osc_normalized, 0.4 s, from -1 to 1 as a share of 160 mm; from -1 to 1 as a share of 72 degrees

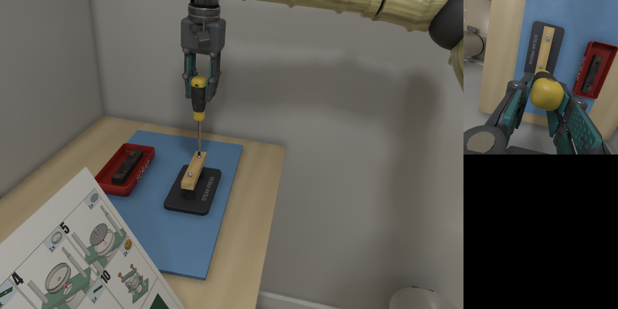R 752 -439 1054, 1 0 -100, 97 26 1, 31. Base. Camera 346 209 1360, 38 -76 -53, -88 -48 7

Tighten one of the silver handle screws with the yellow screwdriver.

[-0.023, -0.001, -0.003, 0.002, 0.003, -0.615, 0.61, 0.000, 0.000, 0.000]
